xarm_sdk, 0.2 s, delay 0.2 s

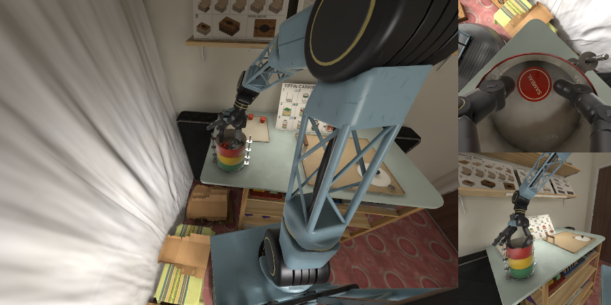R 543 110 177, -20 38 -90, 91 42 -3, 48, tips 0 -37 176, 30 124 158, 0 34 178, -30 123 158. Base. Camera 18 189 697, 66 -12 -74, -18 -98 0
arm.set_servo_cartesian([543.2, 110.3, 177.1, -178.2, -25.7, 113.8])
arm.set_gripper_position(266)
arm.move_thumb(0.0, -36.7, 175.8)
arm.move_index(30.3, 123.5, 157.8)
arm.move_middle(0.0, 34.3, 177.8)
arm.move_ring(-30.3, 123.3, 157.9)
base.move(0.0, 0.0, 0.0)

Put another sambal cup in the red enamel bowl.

arm.set_servo_cartesian([563.0, 93.0, 222.0, -177.1, -21.2, 112.8])
arm.set_gripper_position(268)
arm.move_thumb(0.0, -37.7, 175.8)
arm.move_index(30.3, 124.8, 157.4)
arm.move_middle(0.0, 34.9, 177.8)
arm.move_ring(-30.3, 124.0, 157.2)
base.move(0.1, 0.0, 0.0)
